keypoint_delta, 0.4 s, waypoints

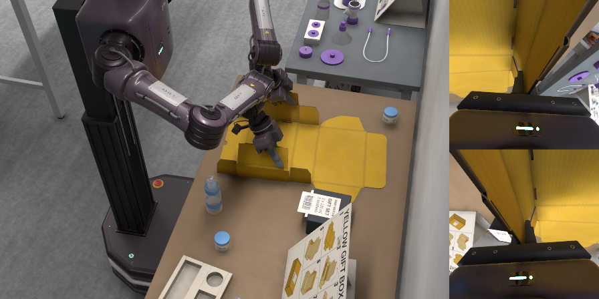R 92 1358 1155, 39 84 -37, 31 25 92, 5. L 150 1359 1427, 51 84 18, 8 -25 96, 5. Base. Camera 1456, -4 74 67, 100 6 0

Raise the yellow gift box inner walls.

R492503475507504506519503556 L501503525506504492497504441 B500501500
